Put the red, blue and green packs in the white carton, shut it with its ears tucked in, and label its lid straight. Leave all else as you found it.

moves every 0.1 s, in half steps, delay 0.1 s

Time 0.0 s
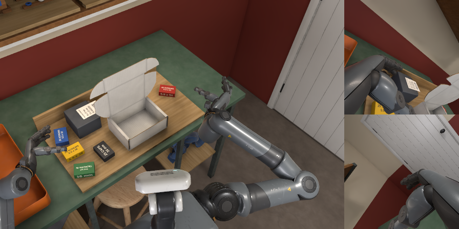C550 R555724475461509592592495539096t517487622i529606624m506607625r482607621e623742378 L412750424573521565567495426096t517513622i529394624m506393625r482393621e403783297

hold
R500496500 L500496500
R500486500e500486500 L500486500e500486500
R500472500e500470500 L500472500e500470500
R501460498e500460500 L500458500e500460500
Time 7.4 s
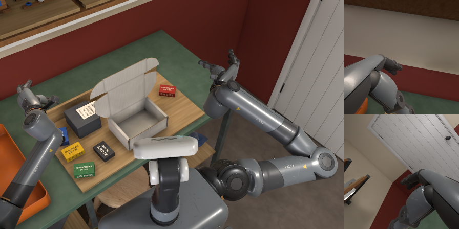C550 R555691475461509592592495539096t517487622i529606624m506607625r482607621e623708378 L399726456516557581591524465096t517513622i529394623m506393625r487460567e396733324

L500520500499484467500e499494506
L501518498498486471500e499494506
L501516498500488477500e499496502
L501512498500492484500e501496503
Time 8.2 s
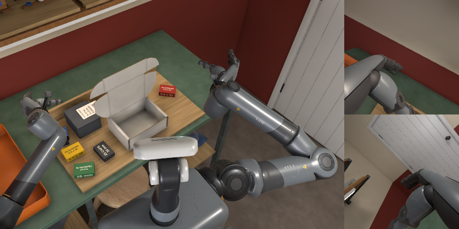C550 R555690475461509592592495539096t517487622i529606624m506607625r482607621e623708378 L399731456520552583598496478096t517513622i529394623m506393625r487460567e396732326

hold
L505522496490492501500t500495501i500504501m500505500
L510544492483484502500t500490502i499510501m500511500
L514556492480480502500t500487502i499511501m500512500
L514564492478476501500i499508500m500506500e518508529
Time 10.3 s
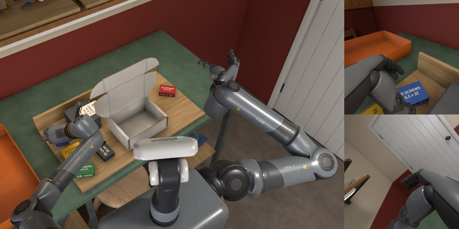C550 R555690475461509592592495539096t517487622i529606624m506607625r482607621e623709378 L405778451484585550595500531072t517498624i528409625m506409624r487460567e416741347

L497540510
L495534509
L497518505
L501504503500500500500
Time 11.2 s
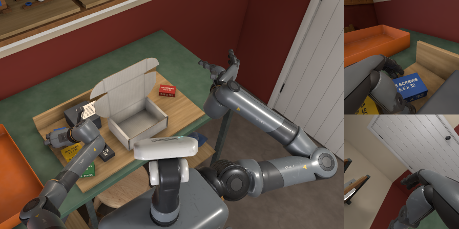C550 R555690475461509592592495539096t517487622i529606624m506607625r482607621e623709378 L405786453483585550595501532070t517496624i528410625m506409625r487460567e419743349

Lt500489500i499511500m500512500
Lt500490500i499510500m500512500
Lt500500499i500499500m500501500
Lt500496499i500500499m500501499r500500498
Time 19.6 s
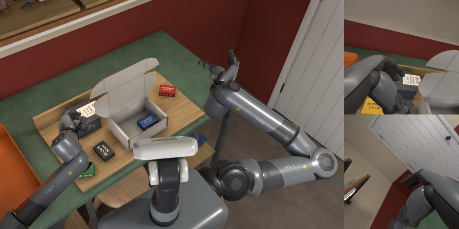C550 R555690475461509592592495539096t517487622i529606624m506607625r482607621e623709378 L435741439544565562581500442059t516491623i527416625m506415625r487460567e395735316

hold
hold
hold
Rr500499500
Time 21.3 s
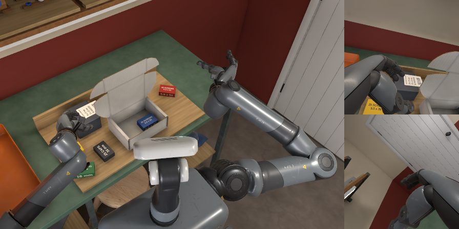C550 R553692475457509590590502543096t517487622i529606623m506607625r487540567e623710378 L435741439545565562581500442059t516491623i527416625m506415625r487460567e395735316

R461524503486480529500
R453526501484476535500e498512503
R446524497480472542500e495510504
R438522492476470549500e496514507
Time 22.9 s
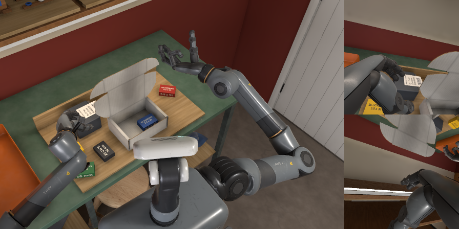C550 R522667475471435570411546505096t517487622i529606623m506607625r487540567e615726391 L435741439544565562581500442059t516491623i527416625m506415625r487460567e395735316

R585468589441494609500e477530524 L500500500
R591496597440498606500e477526524
R593530607438502603500e477526524
R586556606437506600500e474526524
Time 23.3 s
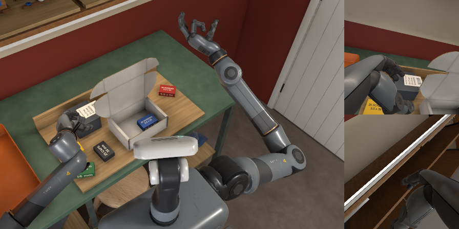C550 R543664496510467594406466499096t517487622i529606623m506607625r487540567e610732396 L435741439544565562581500442059t516491623i527416625m506415625r487460567e395735316

R576582600435508596500e474520524
R562606592434510589500e477516524
R546622580434512582500e478514522
R530632564434512573500e478512522
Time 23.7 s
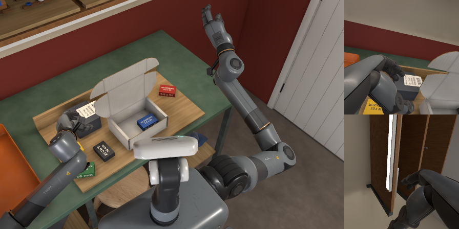C550 R558686518518528594450420533096t517487622i529606623m506607625r487540567e605735401 L435741439544565562581500442059t516491623i527416625m506415625r487460567e395735316

R514634548436512567500e479510520
R501632533438514559500e479508520
R492626518442514552500e480506518
R483616506446512545500e484506516
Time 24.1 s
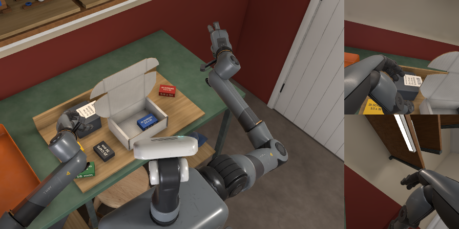C550 R560717527500573568494432573096t517487622i529606623m506607625r487540567e600737405 L435741439544565562581500442059t516491623i527416625m506415625r487460567e395735316

R479604497450512538500e484504516
R477590491455510529500e485502514
R476574486461508523500e486502513
R479560485466506519500e489502510
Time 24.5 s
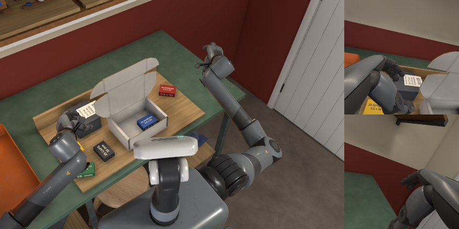C550 R554740525481590539515464592096t517487622i529606623m506607625r487540567e597739408 L435741439544565562581500442059t516491623i527416625m506415625r487460567e395735316

R480546486472506516500e492500509
R486534487480504511500e494500506
R491520492489502507500e496500502
R496510495
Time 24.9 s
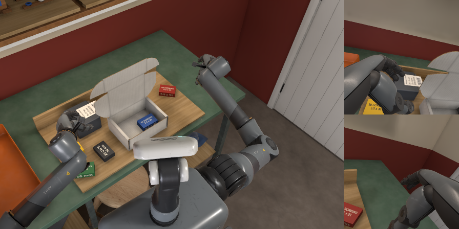C550 R550750522472593522521484596096t517487622i529606623m506607625r487540567e596739410 L435741439544565562581500442059t516491623i527416625m506415625r487460567e395735316

R499502497498500499500
hold
R500498500500500500500
hold
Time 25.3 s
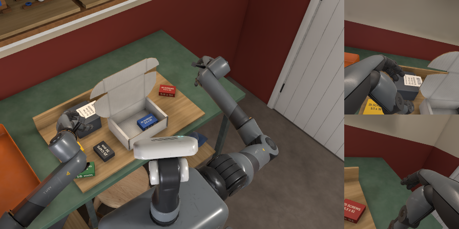C550 R549751521472594521522485597096t517487622i529606623m506607625r487540567e596739410 L435741439544565562581500442059t516491623i527416625m506415625r487460567e395735316

R489508503498500499500t500505501i500496501m500495500
R469524510495498497500t500510502i499490501m500489500
R447542515491496495500t500513502i499489501m500488500
R430554521488494493500i499492500m500494500
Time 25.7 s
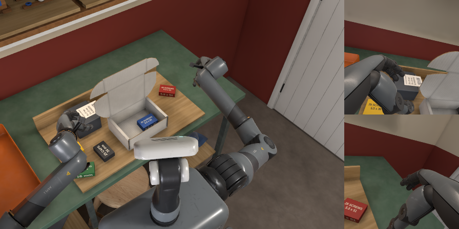C550 R545754522473595518520488597090t517493623i528598625m506600625r487540567e591739413 L435741439544565562581500442059t516491623i527416625m506415625r487460567e395735316

R422558522486494492500t500508502i500497501m500498500r500500499
R425556521488494493500t500494500i500499500m500498500r500501500
R436550518490494494500t500497499i500497500m500495500r500500501
R451536513491496495500t500501498i500498499m500496500r500500501
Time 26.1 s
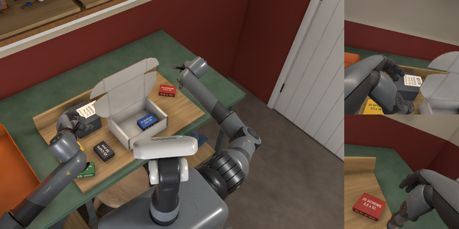C550 R528767527478597506515497599079t517498625i528593625m506595625r487540566e577740422 L435741439544565562581500442059t516491623i527416625m506415625r487460567e395735316

R468522507495498497500t500506501i500498500m500496500r500500499
R486510504t501523501i499489501m500487499r500500497
Rt500500499i500499500m500499500r500500499
Rt500495498m500503500r500500501
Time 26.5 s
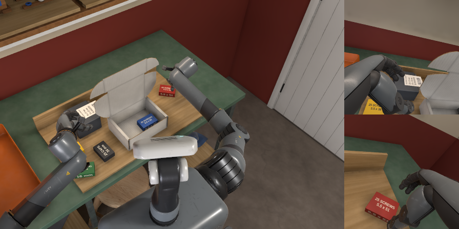C550 R522772528480598503514500599058t517510626i527586626m506585624r487540565e573740424 L435741439544565562581500442059t516491623i527416625m506415625r487460567e395735316

Rt499490498i501506499
hold
R500502500i500501500
R497516501500498500500
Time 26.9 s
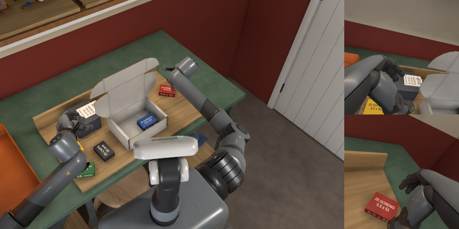C550 R522772528479598503514500599072t517502624i528591625m506591624r487540567e573740424 L435741439545565562581500442059t516491623i527416625m506415625r487460567e395735316

R492534502500496500500
R491542504500496500500
R490542506
R494540503500498500500
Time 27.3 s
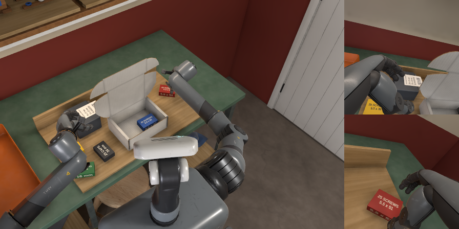C550 R521779529479598502511500599072t517502624i528591625m506591624r487540567e570742423 L435741439544565562581500442059t516491623i527416625m506415625r487460567e395735316

R496536500
R496532500
R498528499
R500516500
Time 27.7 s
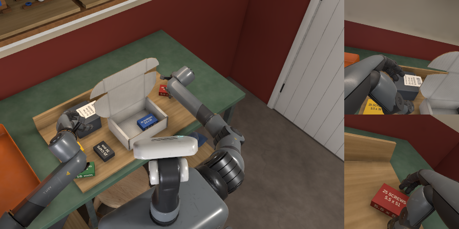C550 R519787529479598502510500599072t517502624i528591625m506591624r487540567e569744423 L435741439544565562581500442059t516491623i527416625m506415625r487460567e395735316

hold
hold
hold
Rt500505500i500495500m500495501
Rt500510500i499490500m500489501
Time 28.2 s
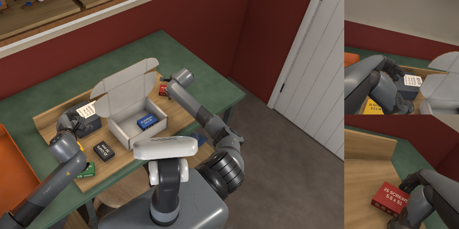C550 R519788529480598503510499599071t517503624i527590625m506590624r487540567e568744422 L435741439544565562581500442059t516491623i527416625m506415625r487460567e395735316

Rt500512500i499488500m500488500
Rt500511500i499488500m500488500
Rt500498500i500495500m500489500
Ri500499500m500495500
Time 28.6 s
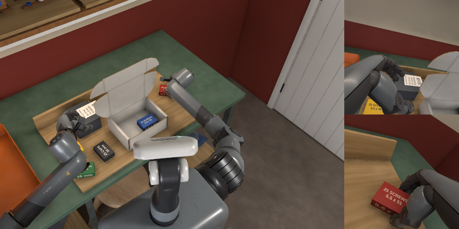C550 R520787530480598503510499599052t516511624i526578625m506580625r487540567e569744422 L435741439545565562581500442059t516491623i527416625m506415625r487460567e395735316

Rm500494500
Rt500503500i500498500m500498499
Rt501510500i500496500m500496499r500500498
Rt501515499i499493499m500493498r500500497
Rt501514499i499493499m500493499
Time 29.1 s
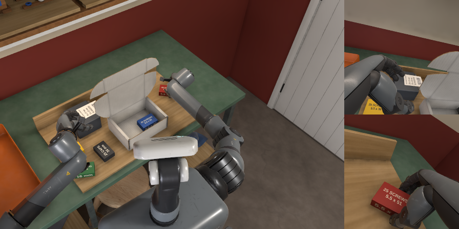C550 R520788529480598503510499599048t517513624i526577625m506578624r487540565e569744422 L435741439545565562581500442059t516491623i527416625m506415625r487460567e395735316

Rt501514498i499490498m500492498r500500497
R501494498t501514498m500492499r500500497
R501476498
R502452492499492502500r500500497
R502430476500478500500e542478499
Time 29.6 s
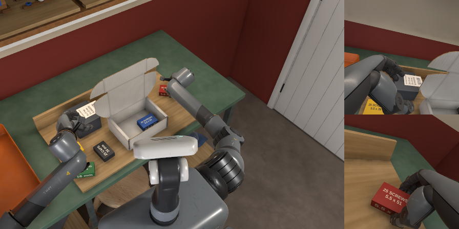C550 R520785529479598502510500600047t516513624i526576625m506576624r487540561e570743423 L435741439545565562581500442059t516491623i527416625m506415625r487460567e395735316

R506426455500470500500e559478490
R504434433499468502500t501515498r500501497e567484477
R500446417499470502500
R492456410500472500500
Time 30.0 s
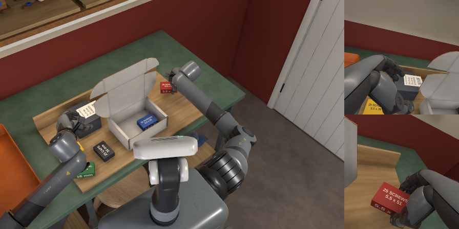C550 R521770518479598498488499599047t516513624i526576625m506576624r487541558e584740418 L435741439545565562581500442059t516491623i527416625m506415625r487460567e395735316

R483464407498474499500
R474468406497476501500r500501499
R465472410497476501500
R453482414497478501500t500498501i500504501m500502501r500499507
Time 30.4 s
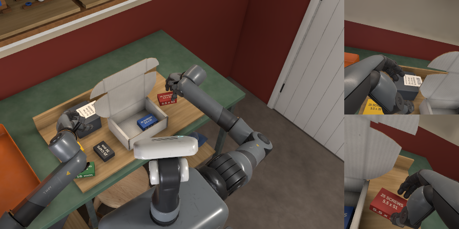C550 R516762497480598495469499595029t517524622i526569623m506571623r487542557e594739411 L435741439545565562581500442059t516491623i527416625m506415625r487460567e395735316

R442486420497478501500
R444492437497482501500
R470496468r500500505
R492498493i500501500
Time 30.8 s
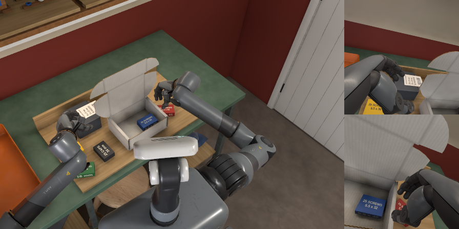C550 R505760482481598491456500590038t517520624i526574625m506574625r487541564e593740411 L435741439545565562581500442059t516491623i527416625m506415625r487460567e395735316

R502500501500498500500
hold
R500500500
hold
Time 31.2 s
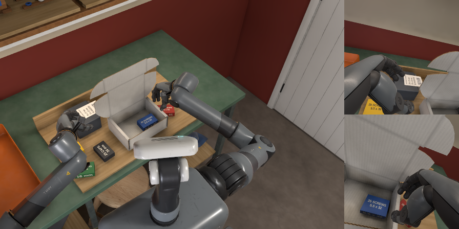C550 R505760482481598491456500590038t517519624i526574625m506574625r487541567e594740411 L435741439544565562581500442059t516491623i527416625m506415625r487460567e395735316

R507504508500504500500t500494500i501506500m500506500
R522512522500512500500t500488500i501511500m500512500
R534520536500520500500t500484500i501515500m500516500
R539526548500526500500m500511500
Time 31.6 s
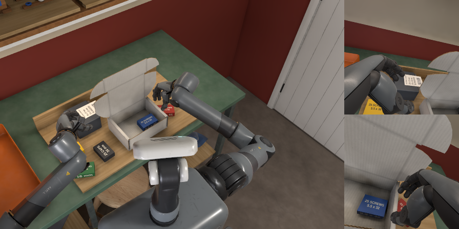C550 R508761486481598492461500592054t517512624i527582625m506582625r487541567e594741410 L435741439545565562581500442059t516491623i527416625m506415625r487460567e395735316

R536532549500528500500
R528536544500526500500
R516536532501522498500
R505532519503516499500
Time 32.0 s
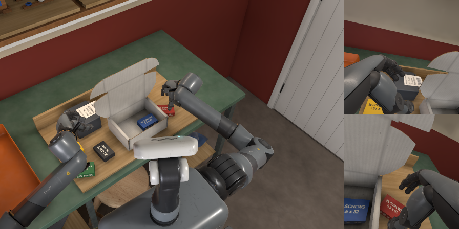C550 R515769496479598495480501598071t517503624i528590625m506591625r487541567e591743410 L435741439544565562581500442059t516491623i527416625m506415625r487460567e395735316

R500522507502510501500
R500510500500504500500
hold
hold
